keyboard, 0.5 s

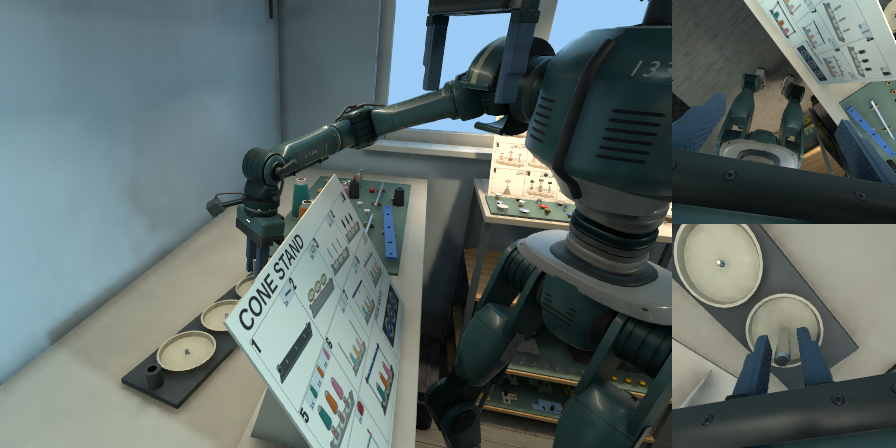R -148 412 659, -11 99 -9, -61 0 80, 27. L 150 38 469, 0 100 0, -43 0 90, 110. Base. Camera 1295, 1 42 91, 100 -3 0

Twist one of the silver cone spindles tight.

R> d2 r1 i5 l5
